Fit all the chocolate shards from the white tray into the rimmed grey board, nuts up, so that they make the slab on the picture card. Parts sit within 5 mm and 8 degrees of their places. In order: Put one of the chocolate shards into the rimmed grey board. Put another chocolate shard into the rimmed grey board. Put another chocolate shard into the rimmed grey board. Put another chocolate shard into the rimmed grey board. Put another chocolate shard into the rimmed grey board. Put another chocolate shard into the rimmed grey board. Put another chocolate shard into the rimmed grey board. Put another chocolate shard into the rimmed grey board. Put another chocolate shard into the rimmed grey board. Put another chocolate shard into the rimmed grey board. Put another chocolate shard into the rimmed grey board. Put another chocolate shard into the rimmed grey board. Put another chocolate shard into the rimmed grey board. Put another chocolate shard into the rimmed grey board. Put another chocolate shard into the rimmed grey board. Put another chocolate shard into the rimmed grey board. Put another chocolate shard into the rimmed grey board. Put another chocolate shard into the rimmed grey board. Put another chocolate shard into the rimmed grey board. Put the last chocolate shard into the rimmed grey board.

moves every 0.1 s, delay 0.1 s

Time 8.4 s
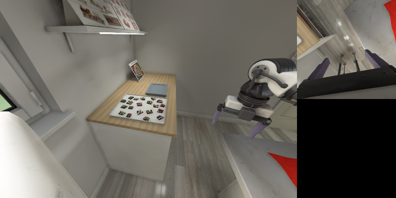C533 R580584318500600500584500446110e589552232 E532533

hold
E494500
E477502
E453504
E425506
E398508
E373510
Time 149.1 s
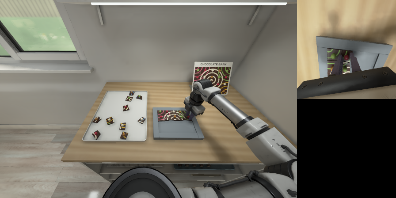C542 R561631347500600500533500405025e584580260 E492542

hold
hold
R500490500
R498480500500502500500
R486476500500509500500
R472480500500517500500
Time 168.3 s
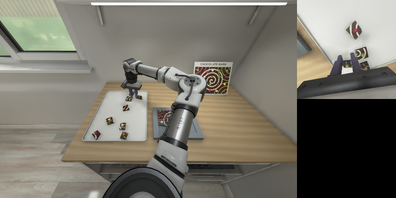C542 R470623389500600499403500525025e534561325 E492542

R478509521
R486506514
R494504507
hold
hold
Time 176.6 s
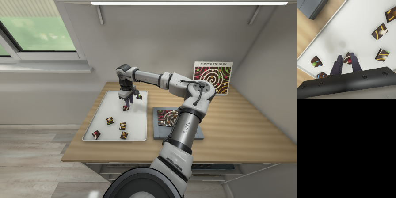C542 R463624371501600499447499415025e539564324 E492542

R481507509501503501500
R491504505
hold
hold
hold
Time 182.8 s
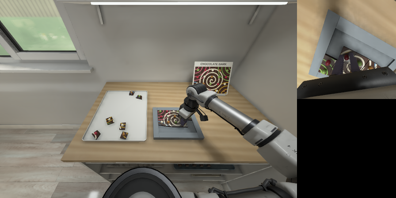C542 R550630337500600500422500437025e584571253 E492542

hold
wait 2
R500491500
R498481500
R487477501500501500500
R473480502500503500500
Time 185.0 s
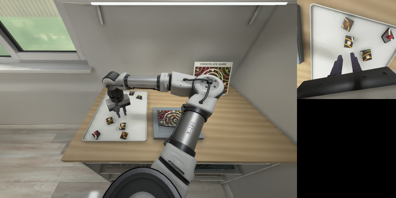C542 R456622344501600499409500458025e545557317 E492542

R454511504501503501500
R467509503500502501500
R479506502500502500500
R491504501
hold
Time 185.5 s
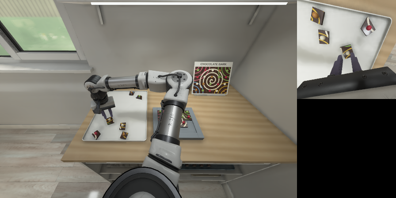C542 R437626346501600500407500463025e525558328 E492542

R500500500
hold
R500501500
R500508500
R499515500
R499517500
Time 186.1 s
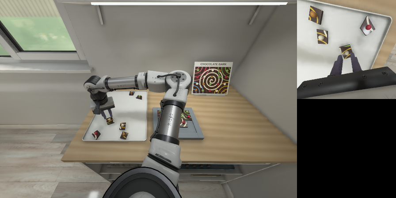C542 R437628346500600500407500463025e524559329 E492542

R500514500
R500510500
R500507500500500501484
R500504500
hold
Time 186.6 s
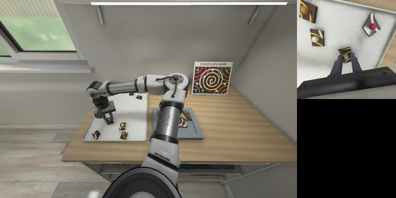C542 R436635346500600500407500462025e524562330 E492542

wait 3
R500500500500500500495
hold
hold
R500488500
R502475500500498500500
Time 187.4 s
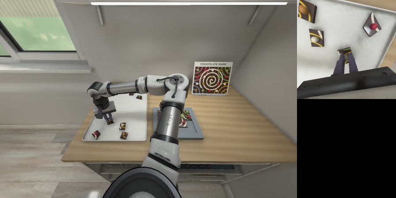C542 R436635346500600500407500462013e524562330 E492542

R511470500500491500500
R523473499500482500500
R538478498500473500500
R550483496500467499500
R558491496500465499500e551512473
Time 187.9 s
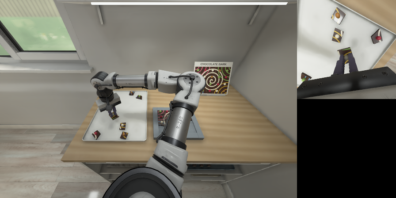C542 R449621345499600500423500436013e534558324 E492542

R561497496500464500500
R562501496500463500500
R562501496500463500500
R562500496500463499500
R562500496500462499500
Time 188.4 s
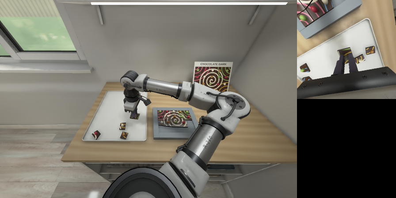C542 R481619343499600501480500402013e561566306 E492542

R562501496499462499500
R562501496499463500500
R562500497500463500500e524511452
R562500497500463499500e519499452
R562501496500463499500e515503455
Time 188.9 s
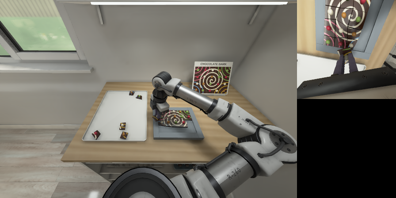C542 R515619340499600500547501412013e578575281 E492542

R562502496500463500500e512502456
R562503497500462500500e509498458
R561503497501463499500e506501464
R555505497501467499500
R546505497500472499500
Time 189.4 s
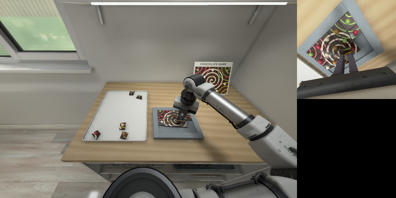C542 R548621338499600500592501460013e584576258 E492542

R533504498500479499500
R521502499500486500500
R511501500500493500500
hold
hold
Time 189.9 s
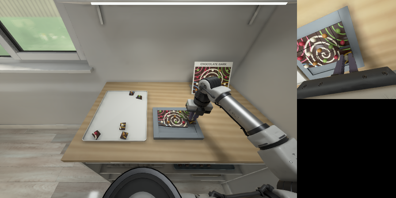C542 R561622337499600500599501487013e585579252 E492542

hold
hold
R499507499
R499514499
R499515499
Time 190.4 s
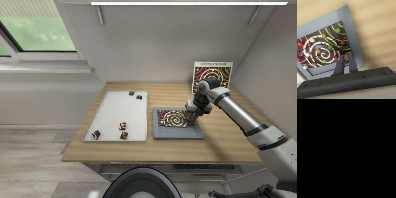C542 R561624337500600500599500487013e585580252 E492542

R500512500
R500509500
R500507500
R500505500
R500504500
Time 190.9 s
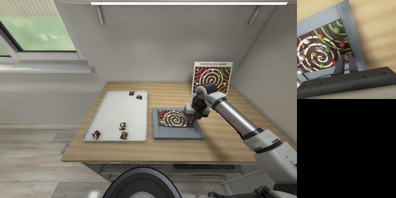C542 R560630337500600500599500487013e585583251 E492542

hold
hold
R500501500500500500512
hold
hold
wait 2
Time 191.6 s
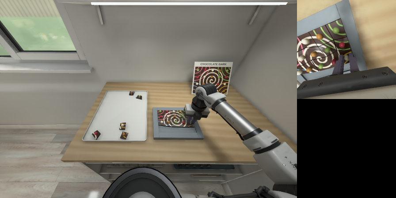C542 R560631337500600500599500487024e585583251 E492542

hold
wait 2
R500490500
R498480501
R490477508
R479480517
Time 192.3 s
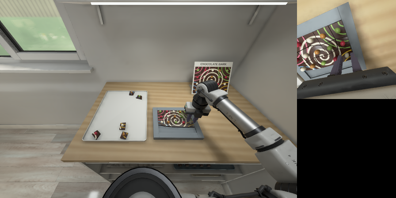C542 R560625337500600500599500487025e585581251 E492542

R467485526
R458490533
R454495537
R452499538
R451500538500501500500
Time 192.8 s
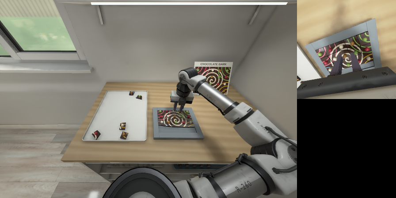C542 R540619354500600500599500487025e581575272 E492542

R451500539
R451500539
R451500539
R451500539
R451500539
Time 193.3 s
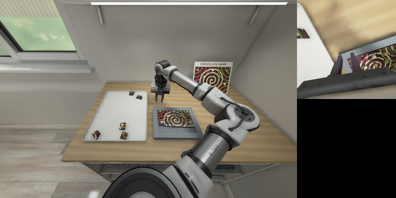C542 R513619374500600499599500486025e568573300 E492542

R452500539
R452501539
R452502539501501500500
R451504539
R452507539
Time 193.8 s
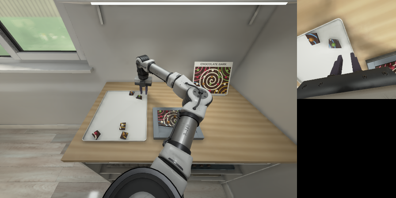C542 R487620395500600499599500485025e544572322 E492542

R453510538
R458512534
R465512529
R476510522
R485507514
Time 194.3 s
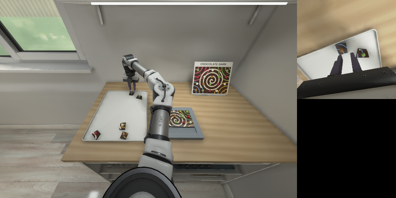C542 R465625413500600499599500485025e513575335 E492542

R494504507
hold
hold
hold
R501508500
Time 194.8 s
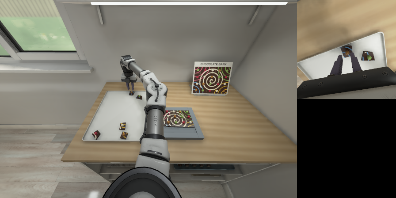C542 R462627415500600500599500485025e506576337 E492542

R502516499
R502518499
R501514499
R500509500
R500507500500501500484
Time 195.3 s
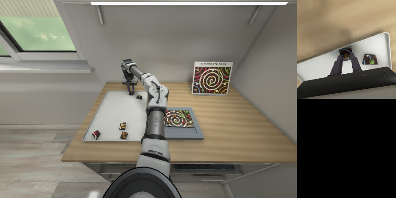C542 R463633415500600500599500485025e508579337 E492542

hold
R500502500500500500500
R500501500
hold
hold
